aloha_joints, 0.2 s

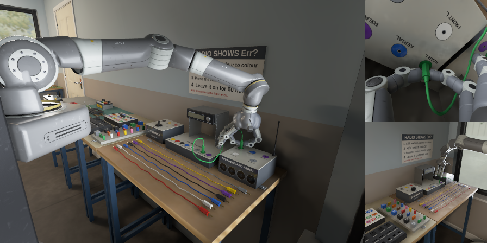R joints 22 80 -57 57 -80 -86 32, 612 -483 958, 18 11 -98, -15 99 8, 6, tips 0 -17 156, 30 97 175, 0 13 159, -30 97 175. Torso joints 923. Base. Camera -263 -508 1323, 90 32 -29, 34 -94 1
[0.379, 1.404, -0.998, 0.989, -1.404, -1.495, 0.566, 0.04, 0.000, -0.017, 0.156, 0.030, 0.097, 0.175, 0.000, 0.013, 0.159, -0.030, 0.097, 0.175, 0.923, 0.000, 0.000, 0.000]

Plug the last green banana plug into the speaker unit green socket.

[0.388, 1.427, -0.991, 0.968, -1.403, -1.487, 0.570, 0.00, 0.000, 0.001, 0.146, 0.030, 0.095, 0.176, 0.000, -0.017, 0.138, -0.030, 0.095, 0.176, 0.922, 0.000, 0.000, 0.000]
